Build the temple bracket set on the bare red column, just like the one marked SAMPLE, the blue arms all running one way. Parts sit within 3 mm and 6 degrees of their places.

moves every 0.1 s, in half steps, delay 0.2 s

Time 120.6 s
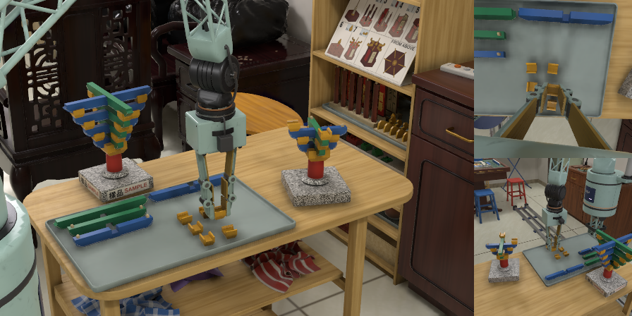C526 R488716639501600501591499542027e469521607

R539400524498506502500
R543402526498506502500
R547404529498508500500
R549406529498508500500
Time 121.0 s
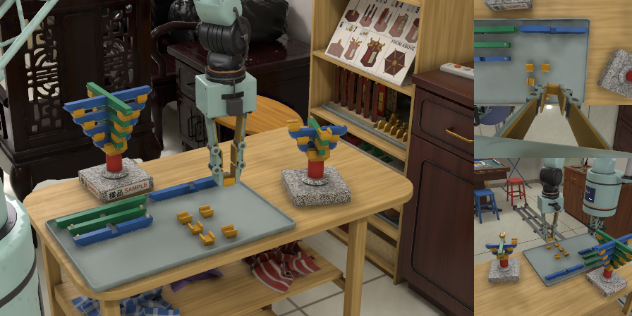C526 R496693644500600501592500538027e467504597

R552408533498508500500
R556412536500508500500
R565422542500508500500
R571430545500508498500
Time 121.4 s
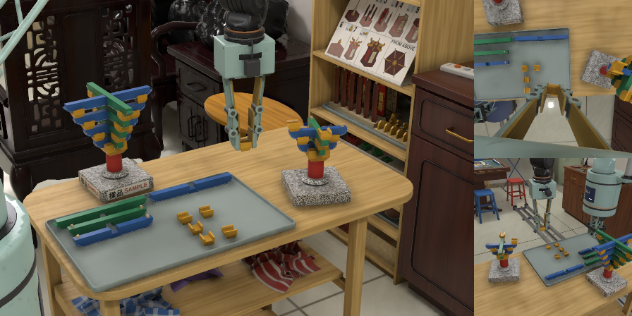C526 R506673650499600500595501533027e467495590

R579440548500508498500
R584448552500508498500
R590462555502508498500
R593474559502508498500
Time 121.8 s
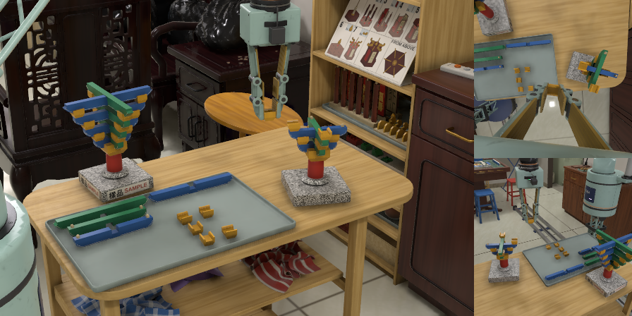C526 R522660660499600499596501527027e471497588

R593488561502508498500
R595496561502508498500
R596504558504508498500
R596508558504508496500
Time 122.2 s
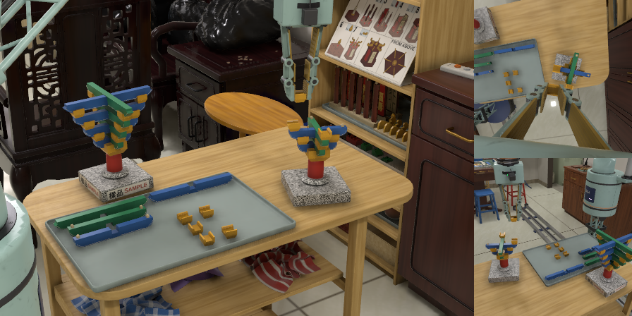C526 R541655672498600498598502522027e481511593

R590514557504506496500
R582520552504504496500
R565530542
R545534530504502496500
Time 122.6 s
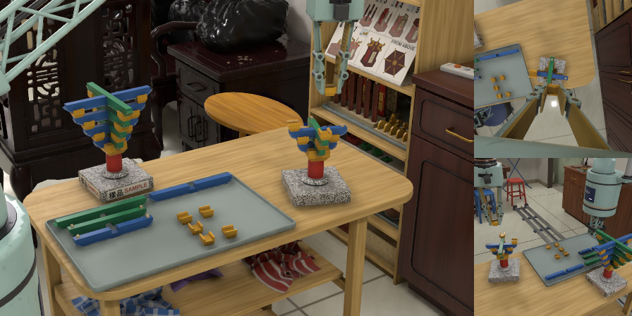C526 R560657683498600498598502517027e491532598

R524532516
R509524507
R502514502
R500506500
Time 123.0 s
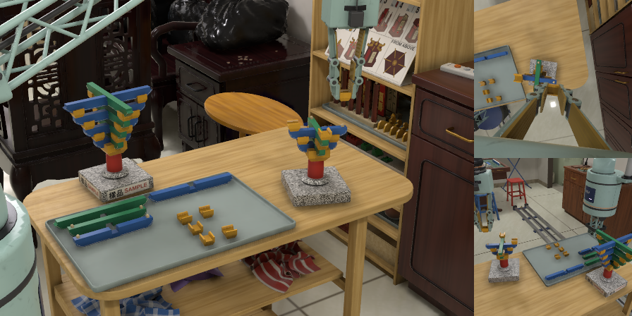C526 R566662687499600499599501516027e494543601

hold
hold
hold
hold
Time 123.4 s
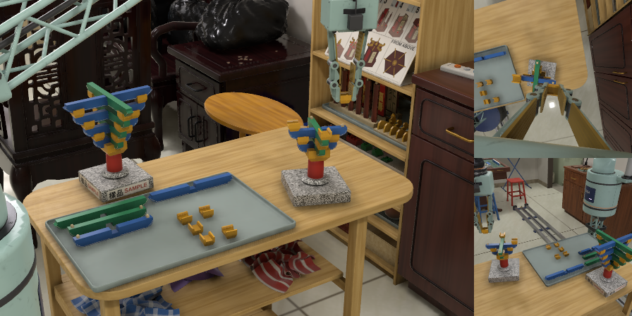C526 R566663687500600500599500516027e494542601

hold
R500514500
R500530500
R500550500
R500558500
R502554502
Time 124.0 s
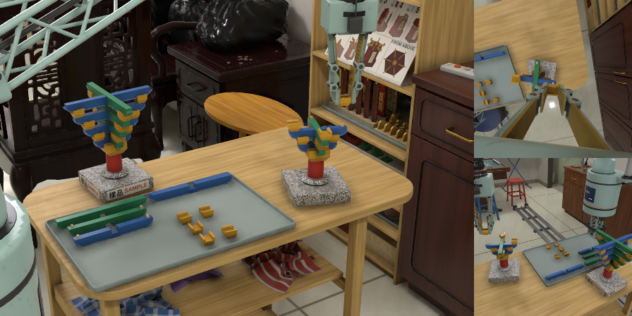C526 R566667687500600499599500516027e495546602

R502544500
R500530500
R498520500
R498510502502498500500
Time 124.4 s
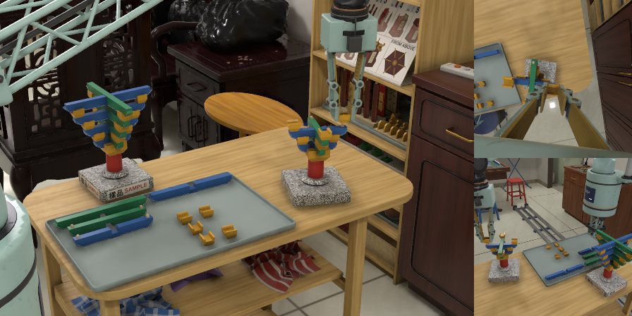C526 R566678686500600499599501516027e496551603

hold
hold
hold
R500500498500500500510
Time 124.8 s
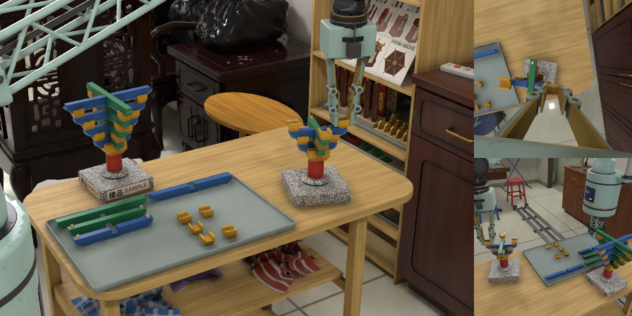C526 R566680687500600500598500517027e496551603

R500500498500500500508
hold
hold
R500498500
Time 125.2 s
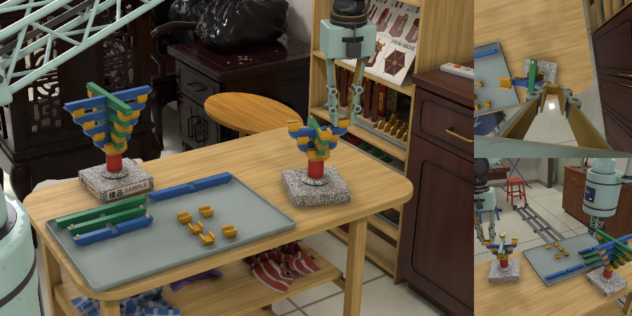C526 R566680687500600500599500517035e496551603

R500488500
R500476500
R494462497
R481456488
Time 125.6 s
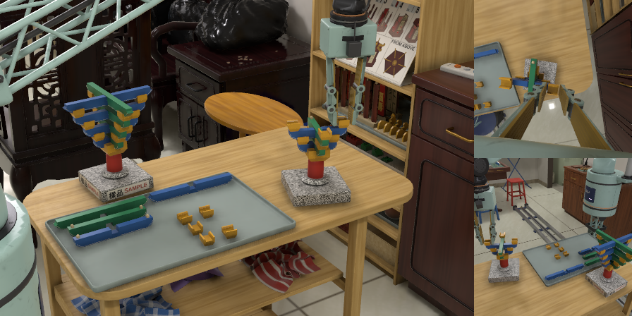C526 R566677687500600500598500517035e496549602

R455462472
R431472459500498500504
R416486448498494500500
R410494443498492500500
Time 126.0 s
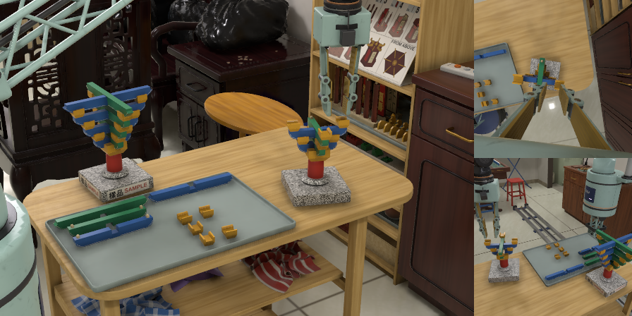C526 R560671683500600501598500517035e493539600

R409508441496492502500
R409516441496492504500
R410528445496492504500
R412534445496492502500
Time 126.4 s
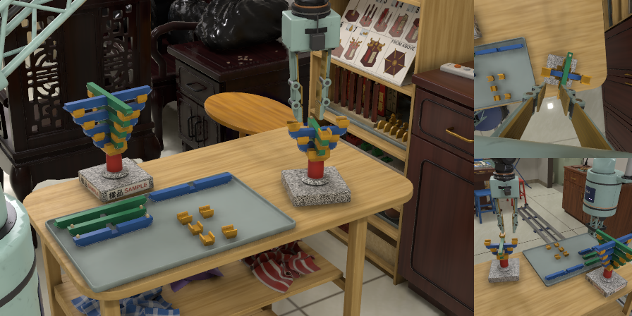C526 R538671670501600501597498523039e481514595

R414538447496492502500
R416542446496492504500
R416546448496492504500
R418548448496492502500
